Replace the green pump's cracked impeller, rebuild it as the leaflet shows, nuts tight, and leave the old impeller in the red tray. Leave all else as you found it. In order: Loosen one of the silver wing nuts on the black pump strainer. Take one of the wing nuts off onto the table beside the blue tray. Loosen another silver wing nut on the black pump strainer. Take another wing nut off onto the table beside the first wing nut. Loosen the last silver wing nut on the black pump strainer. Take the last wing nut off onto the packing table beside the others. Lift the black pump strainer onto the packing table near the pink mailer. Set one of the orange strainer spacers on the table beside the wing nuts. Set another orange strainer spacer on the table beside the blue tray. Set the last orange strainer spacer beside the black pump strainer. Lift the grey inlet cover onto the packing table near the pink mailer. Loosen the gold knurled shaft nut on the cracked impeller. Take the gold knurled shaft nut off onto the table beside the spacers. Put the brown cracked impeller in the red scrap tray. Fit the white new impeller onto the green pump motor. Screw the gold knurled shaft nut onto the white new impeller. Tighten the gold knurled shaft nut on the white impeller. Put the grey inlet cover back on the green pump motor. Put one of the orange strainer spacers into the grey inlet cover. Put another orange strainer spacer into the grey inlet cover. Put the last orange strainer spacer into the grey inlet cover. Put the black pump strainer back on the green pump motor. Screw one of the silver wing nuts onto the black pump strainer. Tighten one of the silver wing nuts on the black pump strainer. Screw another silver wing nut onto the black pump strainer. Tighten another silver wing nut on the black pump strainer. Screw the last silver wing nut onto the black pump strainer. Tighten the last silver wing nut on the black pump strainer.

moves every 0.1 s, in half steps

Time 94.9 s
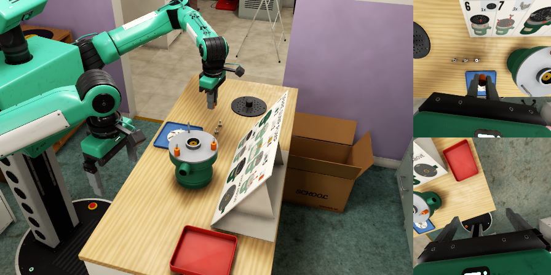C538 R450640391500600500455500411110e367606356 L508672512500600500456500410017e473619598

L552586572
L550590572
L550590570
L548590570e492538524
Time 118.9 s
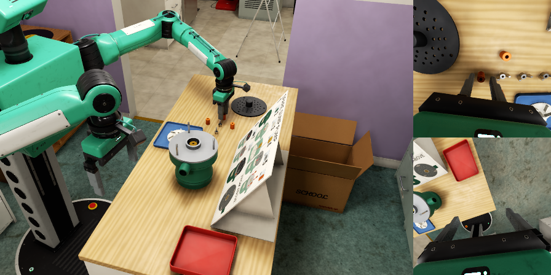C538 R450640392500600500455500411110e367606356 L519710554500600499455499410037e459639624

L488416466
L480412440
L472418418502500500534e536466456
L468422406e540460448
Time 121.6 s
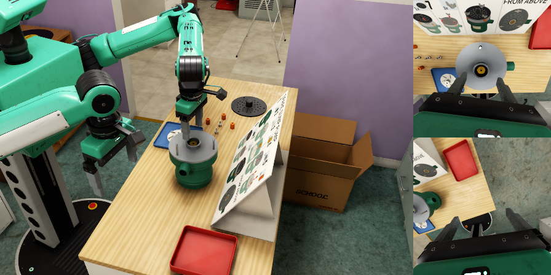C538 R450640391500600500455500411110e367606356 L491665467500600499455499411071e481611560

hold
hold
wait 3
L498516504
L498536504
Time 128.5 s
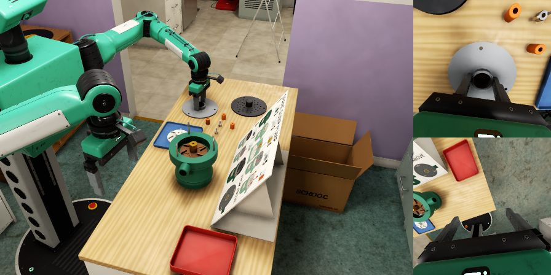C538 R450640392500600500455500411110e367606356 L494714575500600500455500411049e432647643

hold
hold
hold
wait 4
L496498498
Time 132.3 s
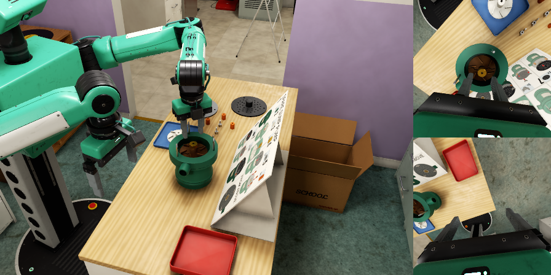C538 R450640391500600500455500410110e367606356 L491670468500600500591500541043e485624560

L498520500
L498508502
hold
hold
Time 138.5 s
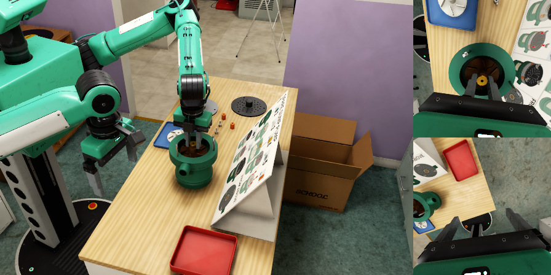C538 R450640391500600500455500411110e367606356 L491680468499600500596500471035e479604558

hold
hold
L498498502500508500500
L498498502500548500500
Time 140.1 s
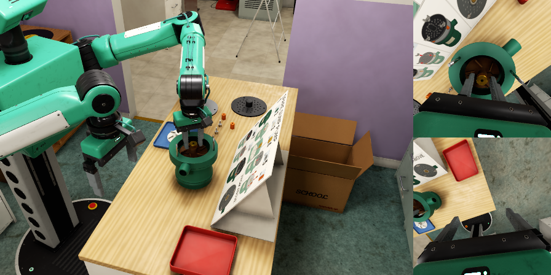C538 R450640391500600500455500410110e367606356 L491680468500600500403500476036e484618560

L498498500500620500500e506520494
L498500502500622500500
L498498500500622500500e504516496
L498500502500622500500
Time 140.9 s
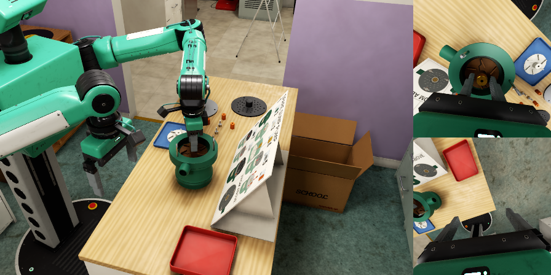C538 R450640391500600500455500411110e367606356 L491680468500600500493500600036e485625561

L498498500500622500500e502510496
L498498502500622500500
L498496502500622500500
L498500502500620500500e504518494
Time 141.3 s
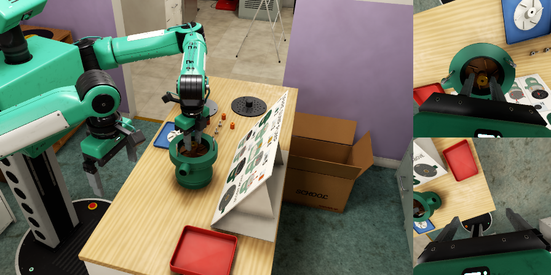C538 R450640391500600500455500411110e367606356 L491680468500600500572500569036e486628560

L498500500500614500464
L498498500500576500500
L498498502500534500500
L498498502500510500500
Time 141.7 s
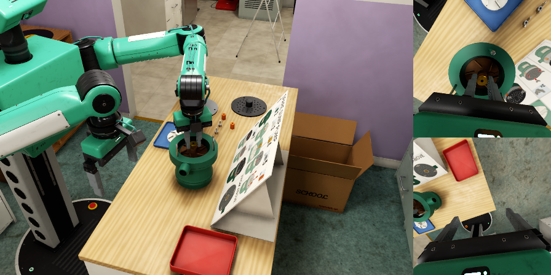C538 R450640391500600500455500411110e367606356 L491680468500600500595500530025e486630560

hold
hold
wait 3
L496498500500452500500e498488496
L496498500500402500500
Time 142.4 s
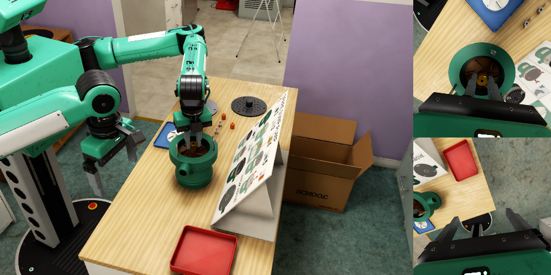C538 R450640391500600500455500411110e367606356 L491680468500600500591500541025e486629560

L498498502500380500500
L498498502500380500500e498488500
L498498502500380498500
L498498502500378498500
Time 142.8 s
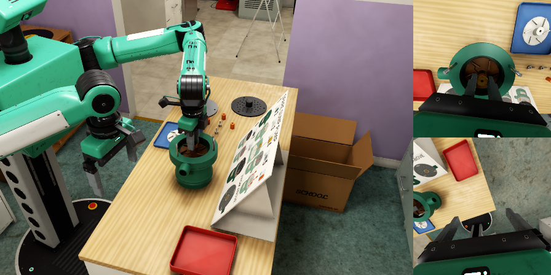C538 R450640391500600500455500411110e367606356 L491680468500600500528500596025e486626561

L498498502500378498500e498488496
L498498502500378500500
L498498502500376500500e498486494
L498498502500378498500
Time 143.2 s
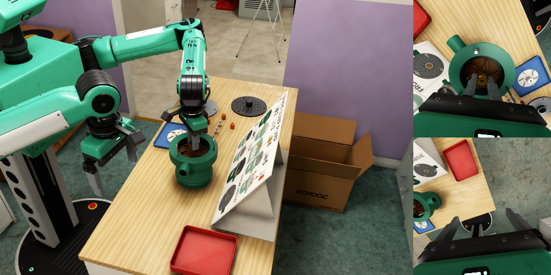C538 R450640391500600500455500411110e367606356 L491680468499600500444500583025e485624560

L498498502500380498500e496482496
L498498502500378498500
L498498502500378498500e496484496
L498498502500378498500
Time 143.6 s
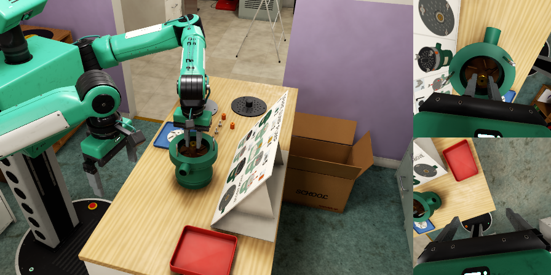C538 R450640391500600500455500411110e367606356 L491680468500600500401500510025e484620560

L498498502500378498500e496482494
L498498502500378498500
L498498502500380498500e494478494
L498498502500380498500
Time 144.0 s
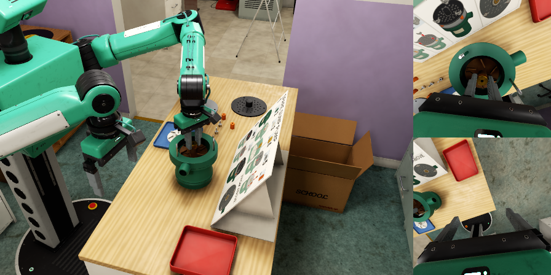C538 R450640391500600500455500411110e367606356 L491680468499600500428499430025e483616560

L498498502500378498500e494478492
L498498502500378500500
L498498502500378500500e492476492
L498498502500378498500
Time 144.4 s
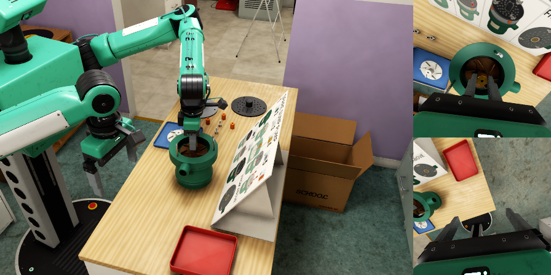C538 R450640391500600500455500411110e367606356 L491680468499600499508500400025e482612559

L498498502500378498500
L498498502500378500500e492478490
L498498502500378500500
L498498502500386500511
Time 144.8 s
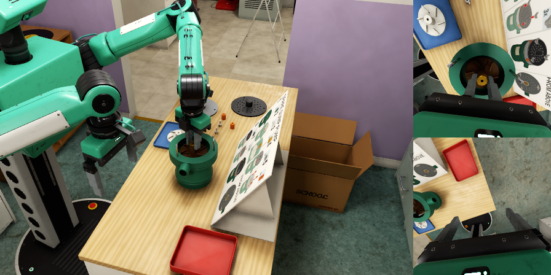C538 R450640391500600500455500410110e367606356 L491680468500600500581500442025e480607558

L498498502500426500500e494484490
hold
L498496502500496498500
L498498502500508500500
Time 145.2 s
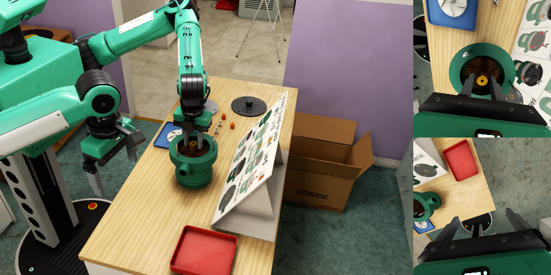C538 R450640391500600500455500411110e367606356 L491680468500600500596500471036e479604558

L498498502500548500500
L498500502500592500500
L498498502500616500500e512528502
L498498502500620502500
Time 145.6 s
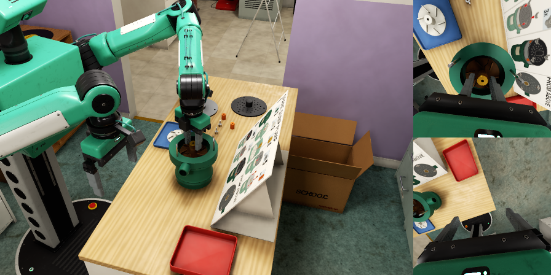C538 R450640391500600500455500411110e367606356 L491680468500600500567500426036e480608559

L498498502500622500500e510526500
L498500502500620500500
L498498500500620500500e508524498
L498500500500620500500
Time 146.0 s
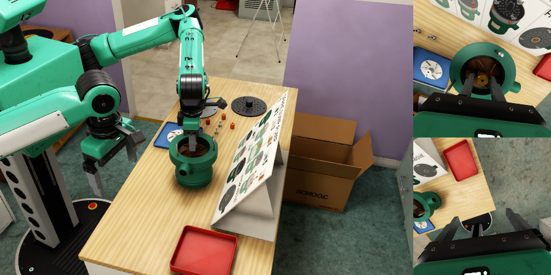C538 R450640391500600500455500411110e367606356 L491680468500600500487500401036e482613560

L498498502500620500500e508524498
L498498502500620500500
L498498502500622500500e506520496
L498500502502622500500
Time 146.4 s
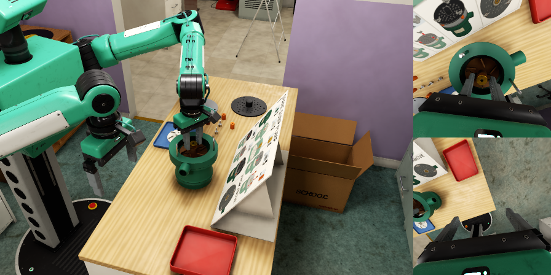C538 R450640391500600500455500411110e367606356 L491680468500600500416500446036e484618560

L500498500500622500500e506520494
L498498502500620500500
L498498502500620500500e504514496
L498500502500622500500
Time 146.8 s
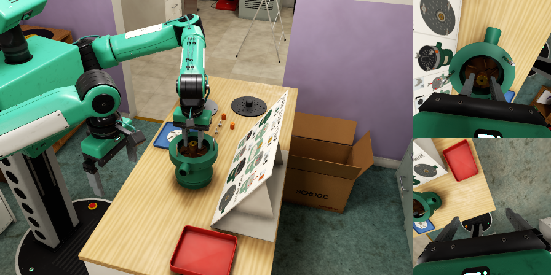C538 R450640391500600500455500411110e367606356 L491680468500600500404500530036e484621561

L498498500500622500500
L498498502500620500500e504518496
L498498500500620500500
L498498502500622500500e504516494
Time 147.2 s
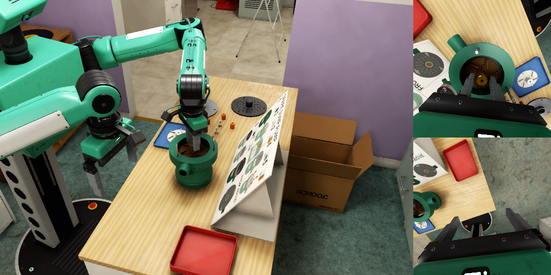C538 R450640391500600500455500411110e367606356 L491680468500600500461500592036e485625561

L498500502500620500500
L498498502500620500500e502510498
L498500502500622500500
L498496500500622500500
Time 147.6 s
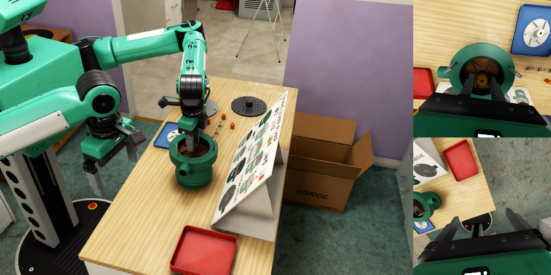C538 R450640391500600500455500411110e367606356 L491680468500600500546500589036e486627561

L498498500500620500500e504516494
L498500500500612500464
L498498502500576500500
L498500502500534500500
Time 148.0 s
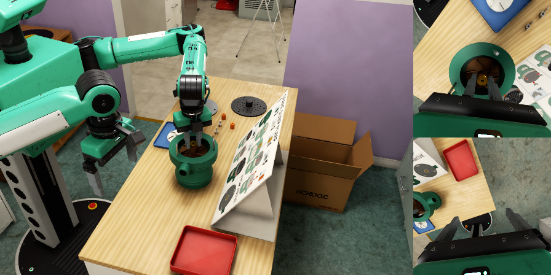C538 R450640391500600500455500411110e367606356 L491680468500600500594500534025e486630560

L496498502500510500500
hold
hold
hold
hold
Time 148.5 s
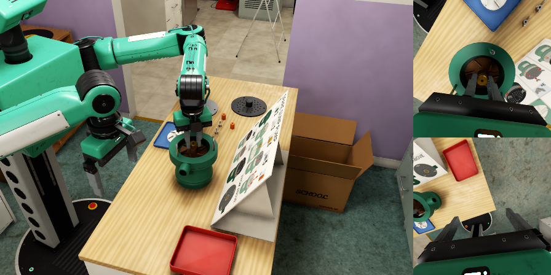C538 R450640391500600500455500411110e367606356 L491680468500600500596500530024e486630560

L496498502500450500500e498488496
L498498502500402500500
L498498502500378500500
L498498502500378500500e498488498
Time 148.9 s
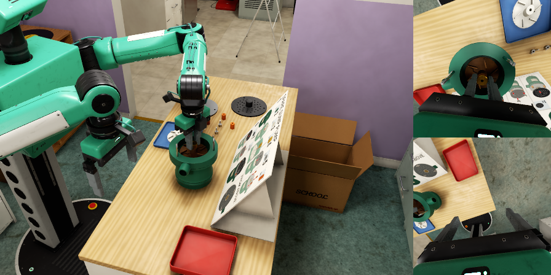C538 R450640391500600500455500411110e367606356 L491680468500600500557500582024e486629560

L498498502500376500500
L496498502500378498500
L498498502500380498500e498488496
L498498502500378500500
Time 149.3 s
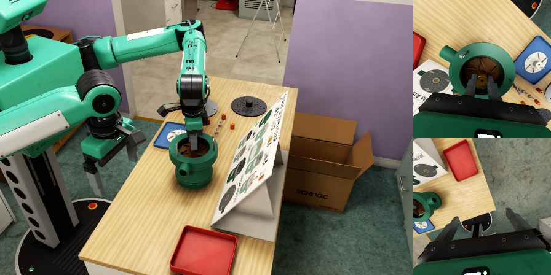C538 R450640391500600500455500411110e367606356 L491680468500600500474500597024e485626561

L498498502500378500500e498486494
L498498502500378500500
L498498502500380500500e496482494
L498498502500378498500
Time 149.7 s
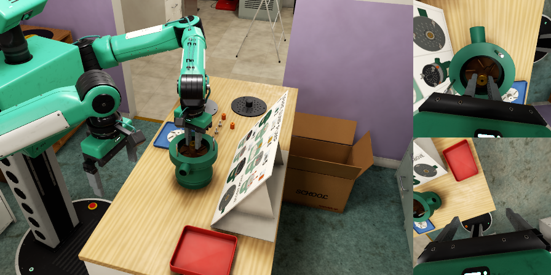C538 R450640391500600500455500411110e367606356 L491680468499600500409500541024e485622561

L498498502500378498500
L498498502500380500500e496482496
L498498502500380500500
L498498502500378498500
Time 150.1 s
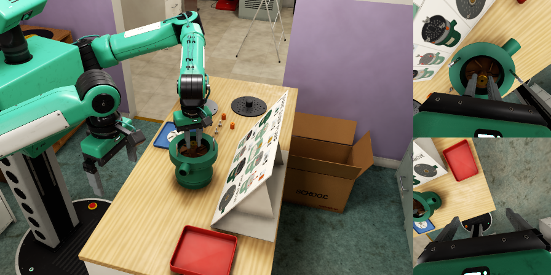C538 R450640391500600500455500410110e367606356 L491680468500600500410499457024e484618560

L498498502500376498500e496482494
L498498502500378498500
L498498502500380498500e494478492
L498498502500378500500
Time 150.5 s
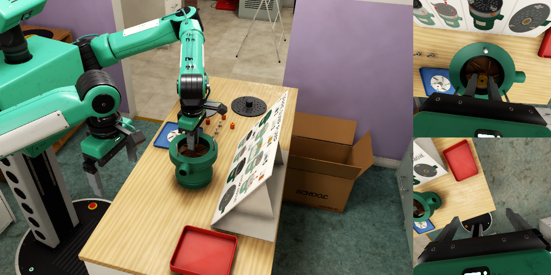C538 R450640391500600500455500411110e367606356 L491680468500600500476499403024e483614560

L498498502500378500500e492476490
L498498502500380498500
L498498502500378498500
L498498502500378500500e492478488
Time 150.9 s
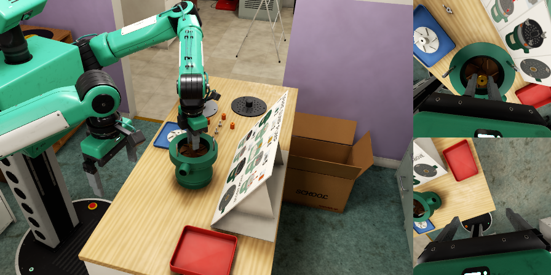C538 R450640391500600500455500411110e367606356 L491680468500600499559500419024e481610559

L498498502500378500500
L498498502500386500512
L498498504500428500500e494484490
L500498504502470500500
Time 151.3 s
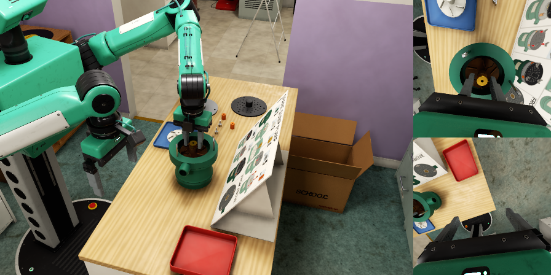C538 R450640391500600500455500411110e367606356 L491680468499600500596500471036e479605558

hold
L498498500500508500500
L498498500500550500500
L498498502500592500500
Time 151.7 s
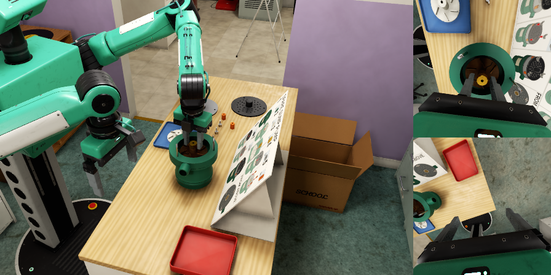C538 R450640391500600500455500411110e367606356 L491680468499600500587501451036e479605558

L498498502498616500500e512528504
L498498502498620500500
L498498502500620500500
L498500502500620500500e508524498
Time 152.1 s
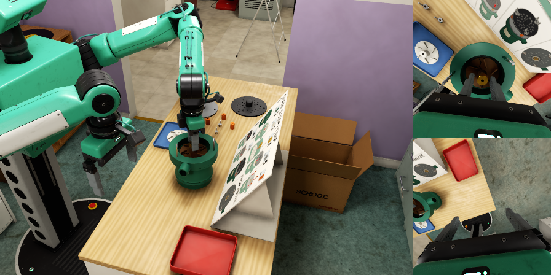C538 R450640391500600500455500411110e367606356 L491680468500600500520500402036e482611560

L498500500500622500500
L498498500500622500500
L498498502502622500500e508524498
L500498502500620500500
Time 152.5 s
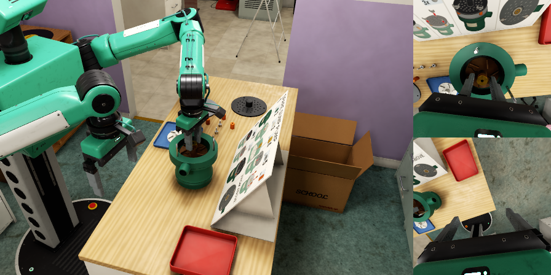C538 R450640391500600500455500411110e367606356 L491680468500600500437500422036e483616560

L498498502500620502500e506520496
L498500502500620502500
L498498500500620500500
L498500502500620500500e506520496
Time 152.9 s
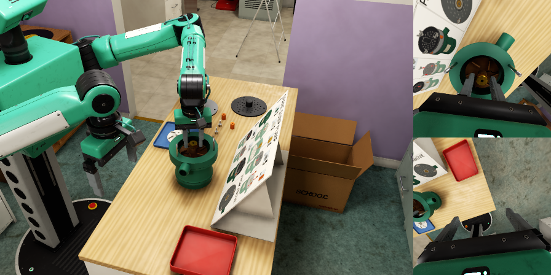C538 R450640391500600500455500411110e367606356 L491680468499600500400499497036e484620560

L498498502500620500500
L498498502500622500500e504514496
L498498500500620500500
L498498500500620500500e504516494
